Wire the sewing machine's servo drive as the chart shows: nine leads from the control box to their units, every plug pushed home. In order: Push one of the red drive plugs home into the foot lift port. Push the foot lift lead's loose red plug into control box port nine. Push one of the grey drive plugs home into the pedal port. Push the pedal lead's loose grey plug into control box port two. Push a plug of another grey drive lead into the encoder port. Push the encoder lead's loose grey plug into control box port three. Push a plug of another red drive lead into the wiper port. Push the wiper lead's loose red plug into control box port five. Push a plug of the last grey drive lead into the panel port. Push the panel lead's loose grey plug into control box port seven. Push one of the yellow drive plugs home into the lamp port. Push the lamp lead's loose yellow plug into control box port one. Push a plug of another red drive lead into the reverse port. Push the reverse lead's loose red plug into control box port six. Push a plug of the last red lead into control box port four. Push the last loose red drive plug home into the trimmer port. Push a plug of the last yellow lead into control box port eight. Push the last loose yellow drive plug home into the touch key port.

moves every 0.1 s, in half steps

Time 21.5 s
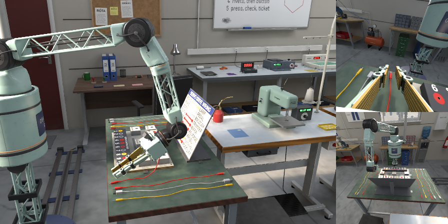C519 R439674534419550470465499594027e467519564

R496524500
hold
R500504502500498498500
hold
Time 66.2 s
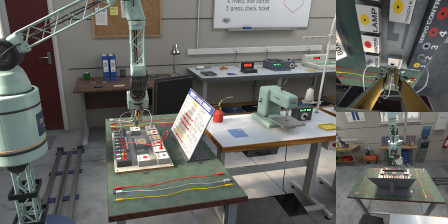C519 R448662664489586549402500478014e448471620

hold
hold
hold
hold
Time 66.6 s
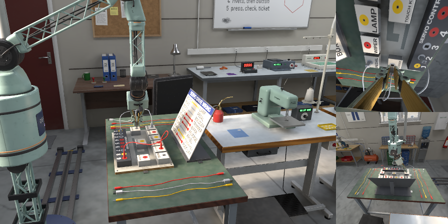C519 R448662664489587549402500479014e448472621

hold
R500504498
R500508498502498500500
R500510500
R500510500
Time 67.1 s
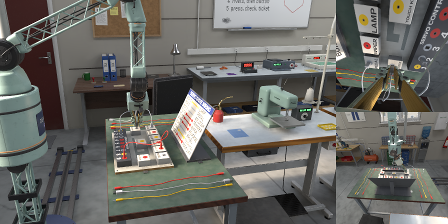C519 R448664664489586549402500478014e449473620

R498512500
R500514500
R500514500
R500516500
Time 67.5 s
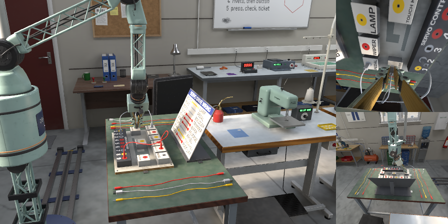C519 R448666664489586550402500478014e450476620

R500518500
R500520500
R500516500
hold
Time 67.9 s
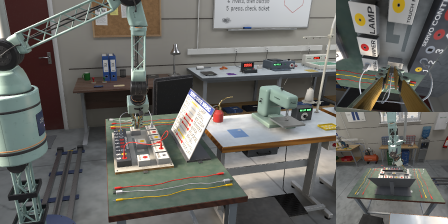C519 R448667664489585551403501478014e451478620

R500506500
R500498500
R500496500
hold
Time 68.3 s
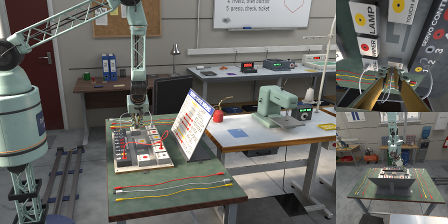C519 R448667664489586549402500478014e450477621

hold
R500496498500500500510
R500496498500500500509
hold
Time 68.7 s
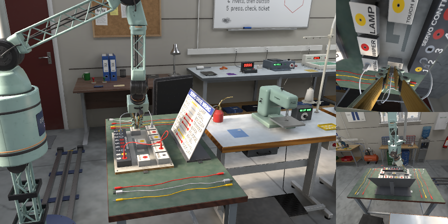C519 R448667664489586549402500478017e450476621

hold
hold
hold
R500496498
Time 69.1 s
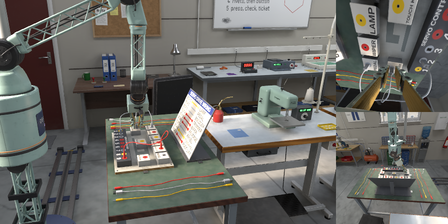C519 R448667664489586549402500478023e450476621

R502486492
R505464480
R508436463
R509418455496506500508
